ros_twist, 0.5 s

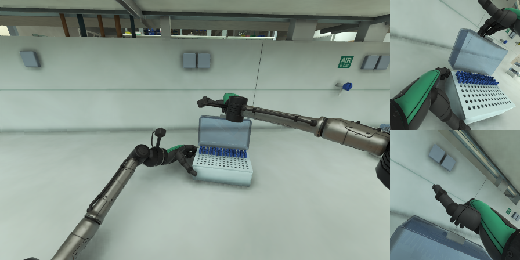R 802 -167 194, 66 -6 -75, 72 -24 65, 0, tips 105 63 62, 21 57 125, 4 57 125, -12 57 122, -27 71 109. L 675 -49 38, -16 -87 -47, -98 19 0, 96, tips 15 26 115, 21 -119 116, 4 -120 117, -13 -120 113, -29 -117 93. Camera 170 -5 394, 91 -5 -40, -5 -100 1

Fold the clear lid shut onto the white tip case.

right_twist: {linear: {x: -0.012, y: 0.009, z: -0.047}, angular: {x: 0.00, y: 0.06, z: 0.00}}
right_gripper: {position: 0.000}
right_thumb: {thumb_x: 0.002, thumb_y: -0.004, thumb_z: -0.004}
right_index: {index_x: 0.000, index_y: 0.000, index_z: 0.000}
right_middle: {middle_x: 0.000, middle_y: 0.000, middle_z: 0.000}
right_ring: {ring_x: 0.000, ring_y: 0.000, ring_z: 0.000}
right_little: {little_x: 0.004, little_y: 0.002, little_z: -0.001}
left_twist: {linear: {x: 0.001, y: 0.000, z: -0.001}, angular: {x: 0.00, y: 0.00, z: 0.00}}
left_gripper: {position: 0.096}
left_thumb: {thumb_x: 0.000, thumb_y: -0.009, thumb_z: 0.006}
left_index: {index_x: 0.000, index_y: 0.015, index_z: 0.009}
left_middle: {middle_x: 0.000, middle_y: 0.012, middle_z: 0.008}
left_ring: {ring_x: 0.000, ring_y: 0.012, ring_z: 0.008}
left_little: {little_x: 0.001, little_y: 0.009, little_z: 0.005}
